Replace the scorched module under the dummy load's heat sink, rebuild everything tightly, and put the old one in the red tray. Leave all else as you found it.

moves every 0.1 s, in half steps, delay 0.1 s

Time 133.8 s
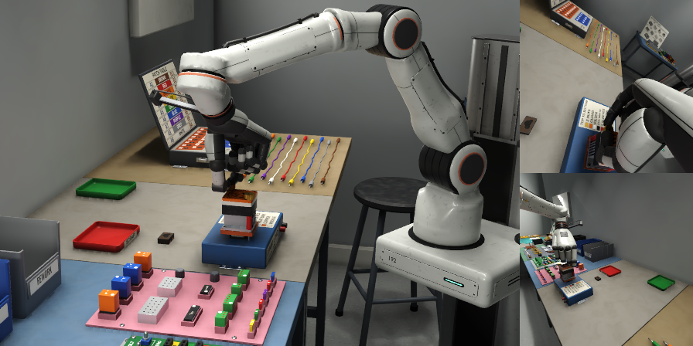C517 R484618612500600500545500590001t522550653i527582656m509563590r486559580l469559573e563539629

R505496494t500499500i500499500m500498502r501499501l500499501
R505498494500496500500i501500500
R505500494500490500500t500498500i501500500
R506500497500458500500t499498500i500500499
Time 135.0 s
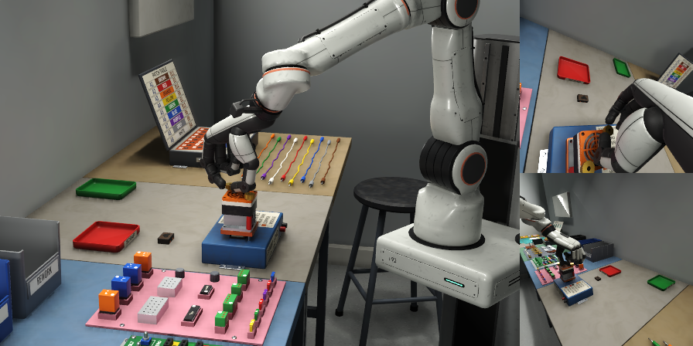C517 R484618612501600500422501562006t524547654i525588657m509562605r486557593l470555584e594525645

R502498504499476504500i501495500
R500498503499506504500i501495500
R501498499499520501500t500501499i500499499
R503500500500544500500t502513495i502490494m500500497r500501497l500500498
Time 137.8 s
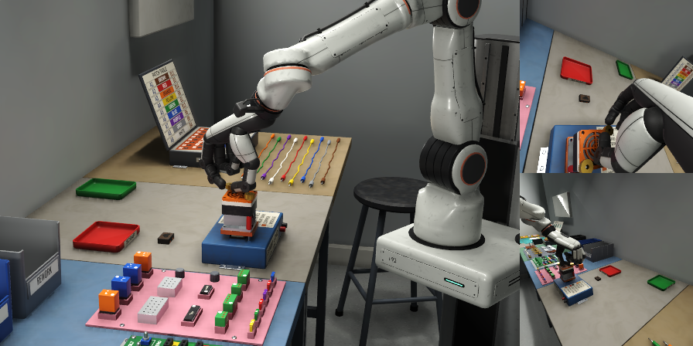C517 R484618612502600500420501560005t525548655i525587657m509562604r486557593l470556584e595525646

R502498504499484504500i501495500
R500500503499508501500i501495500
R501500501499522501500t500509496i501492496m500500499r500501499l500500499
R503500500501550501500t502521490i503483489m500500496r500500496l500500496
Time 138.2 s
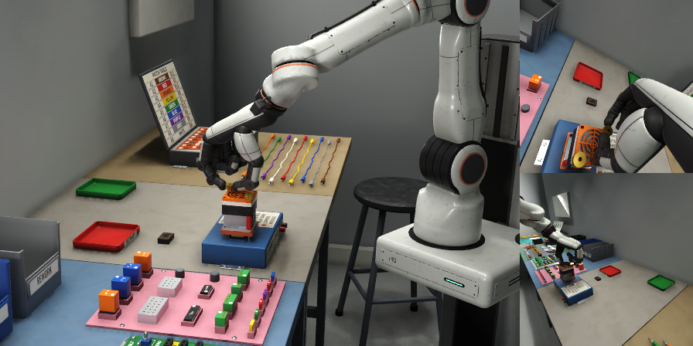C517 R484618612500600500414500551005t525546655i526583657m509562605r486557593l470556584e601524649

R503498500500578500500t504530484i505475483m500500495r500500496l501501496
R504498498501592499500m500500495r500500496l501501496
R506496500501594499500t505529485i505475484m500500496r500500496l501501497
R504498498501594499500m500500496r500500496l501501497
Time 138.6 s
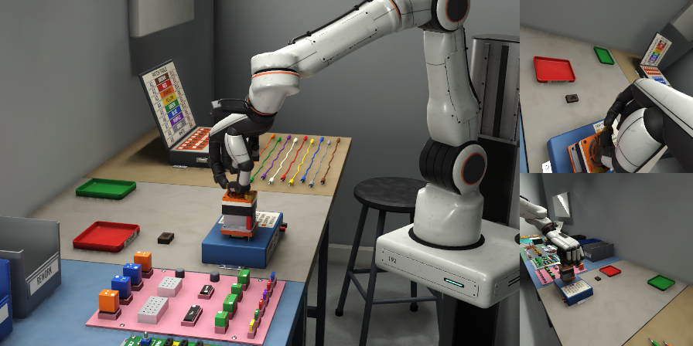C517 R484618612499600500457500590000t524551653i527582656m509562599r486557589l470557580e589526641

R507498501501594499500t504526486i504474484m500500496r500501496l500501497
R508498500500596497500t505525486m500500496r500501496l500501497
R508498497499592499500m500500496r500501496l500501497
R510498495499558499500m500500496r499501497l500501497
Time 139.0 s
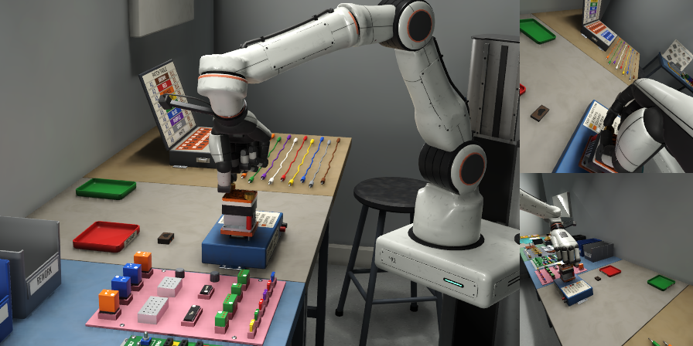C517 R483618612499600500528500596000t523552653i527582656m509562594r486558583l470558575e570535630

R510498495500520497500
Rm500501497r499502498l500501498
hold
Rt499514492i503484489m500501499
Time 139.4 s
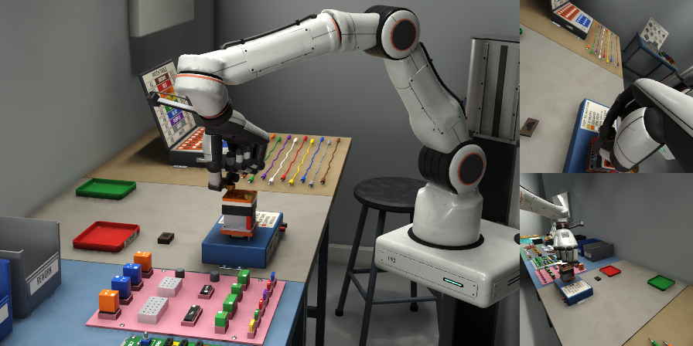C517 R482618613500600501544499590000t530560650i527576654m509563590r486559580l469559573e563539629

R519492491t499503499i501494497m500500501r500499500l500500501
R521490492t499496502i500502501m500499501r500499501
R521490492499496501500t499495501i500503500m500499501
R518494492499490501500t498496501i500503499
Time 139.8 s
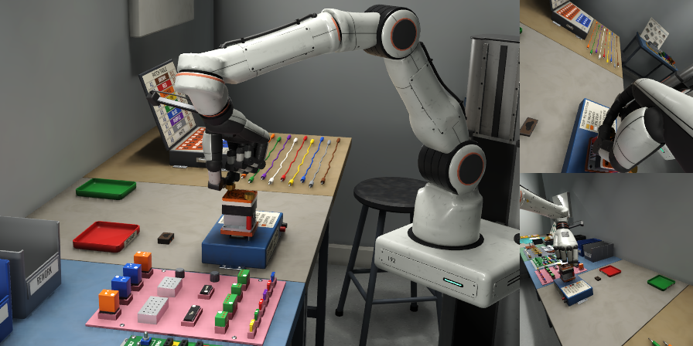C517 R483618613500600500544500590000t532557651i527579656m509563590r486559581l468560573e563539629

R517496494500470500500t497496500i500502498
R515494495500446500500t496493502i499505499m500500502r500499501l501499501
R514494497500436500500t493488504i498509500m500499508r500499503l500500503
R514494499500438500500t491487503i498510500m500500509r500499509l501497506
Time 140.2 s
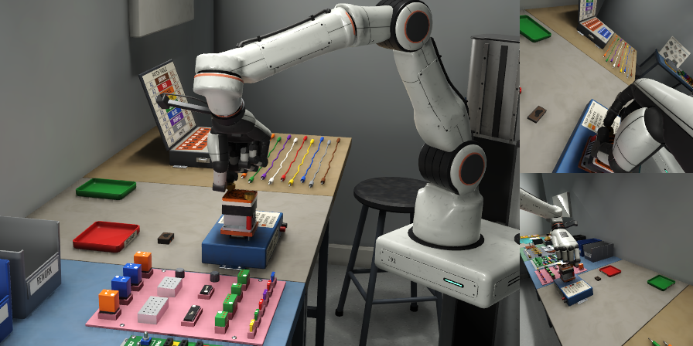C517 R483618612500600500517500599000t531551652i527583655m509562592r486558582l469559574e569535630

R510492501500460503500t492489502i497508501m499500509l501498504
R501496501500484503500t498498500i499502501m499500507r500500504l502496505
R500500500t501503500i500498501m500500505r500500503l501498504
Rm500500503r500500503
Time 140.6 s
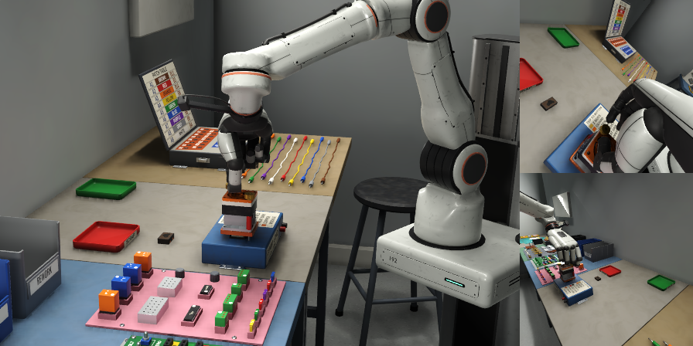C517 R485617612500600500493500600015t523540655i524592656m509561603r486557590l470555580e577531634

Ri500498500r500500503l500500502
Rr500500502l500501502
R500498503
hold
R502498504
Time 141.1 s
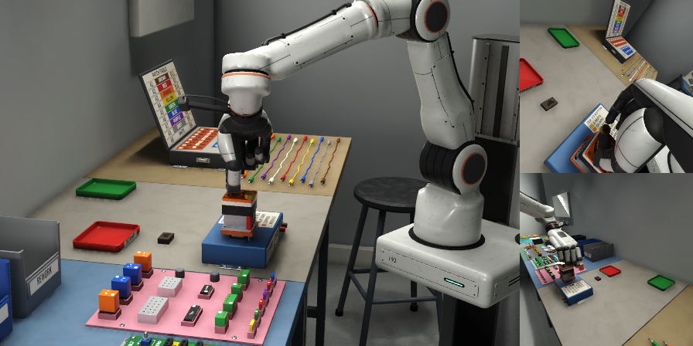C517 R485617612500600500493500600010t524544655i525590657m509561605r486557593l469555584e577531634

hold
R501498501
hold
R501498501500494500500
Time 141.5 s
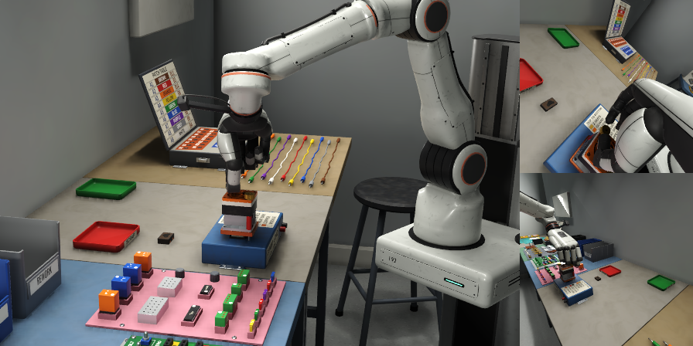C517 R485617613500600500493500600010t524544655i525590657m509561605r486557594l469556584e577531634

R501498501500482500500
R501500501500472500500
R501500501500470500500
R501498501500470500500
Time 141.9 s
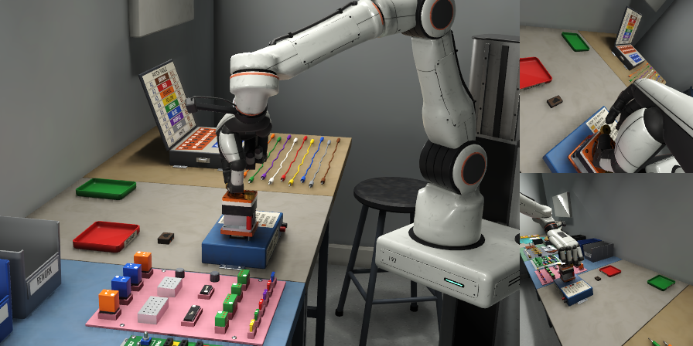C517 R485617613500600500478500598010t524544655i525590657m509561605r486557594l469556584e580529636

R500498500500470500500
R500498500499458501500
R500498503499434501500
R500496506499416501500t500504500i500495500
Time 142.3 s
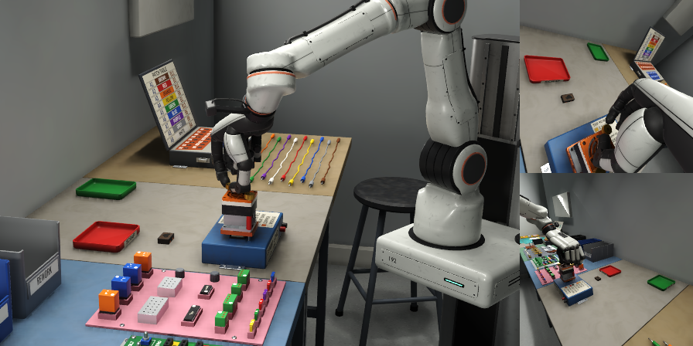C517 R484617612500600500450500587010t525544655i525590657m509561605r486557594l470556584e587527640

R502498504499408501500
R501498501499428501500t500504500i501495500
Rt500498500i501494500
R500496503499502501500t500501499i501496498
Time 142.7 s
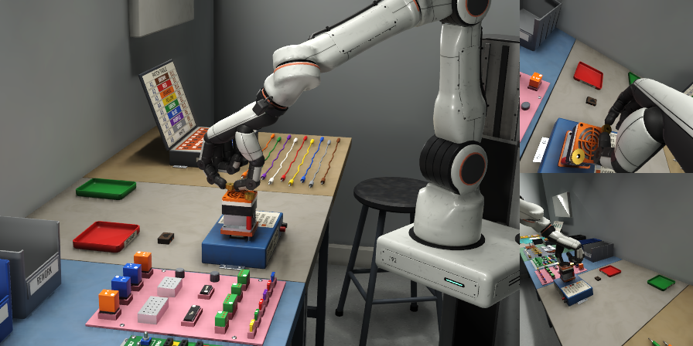C517 R484617613501600501411500546005t524547655i525586657m509561605r486557594l470556584e601524650

R501498501499518501500t501513493i502486492m500500497r500501497l501500498
R503500500499536501500t503524488i505477485m500500495r500500496l501501496
R501498499500566500500t504527486i506474483r500500496
R501498499500588500500t505527486i506473483m500500495r500500496l501501496
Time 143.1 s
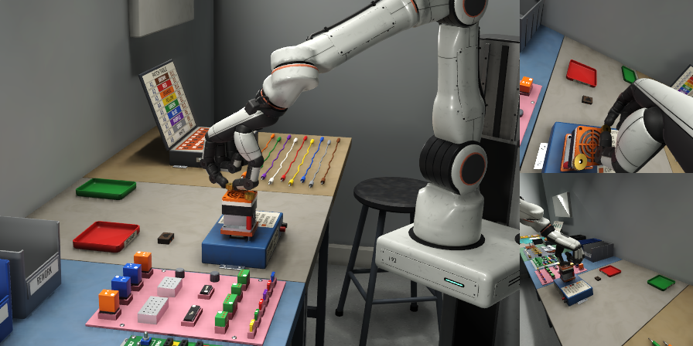C517 R484617613500600499422500563002t523549653i525583656m509562601r486557590l470556581e600524649

R504496498503594500500m500500496r500500496l501501497
R504498498501594499500i506473483m500500496r500501496l500501497
R503498497501596499500m500500496r500501496l500501497
R503498497501596499500t507527485m500500496r500501496l500501497
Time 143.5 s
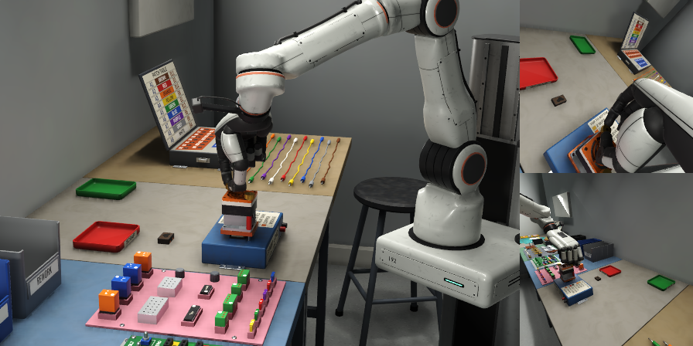C517 R485617612499600500483500599001t522549654i526583657m509562596r486558586l470558577e583528637

R503498497500594500500m500500496r500501496l500501497
R503498497499576499500m500501496r499501497l500501497
R501498499499538499500
Rt510527485m500502498r499502498
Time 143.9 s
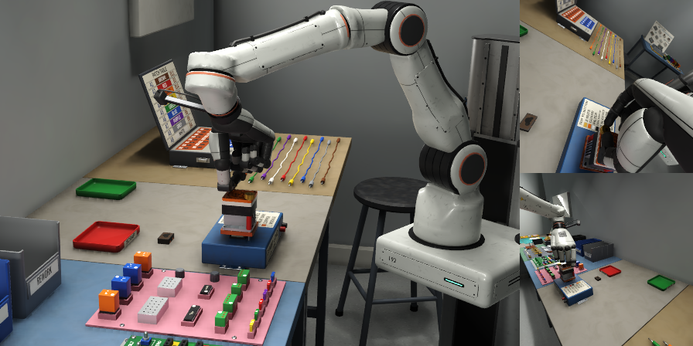C517 R485617612499600500542500591001t519550654i526583657m509562590r486559581l469559573e566537629

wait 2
Rt506516493i503484492
Rt500501499i500498499m500499500r500499500
R501498499501498499500t500499500i500501500
R501500499501486499500t500498500i500501500
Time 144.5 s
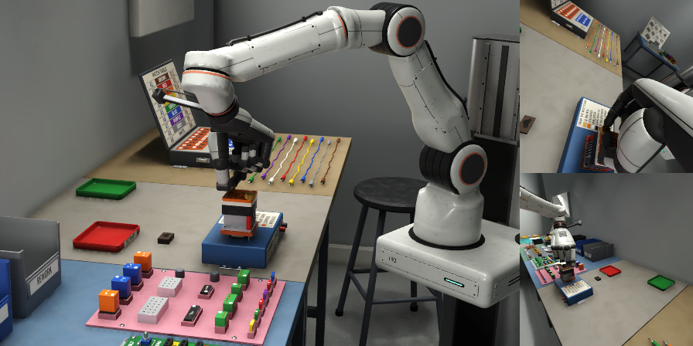C517 R485617612499600500543500590003t518549654i525584657m509563589r486560580l469559573e565538629

R501502501500452500500t501498500i500501500
R502500504499416499500t501497500i500501500
R502496504500400500500t502495500i499505499m500499506r500499503l500499502
R502496504499398501500t504495500m500498510r500498509l501497507
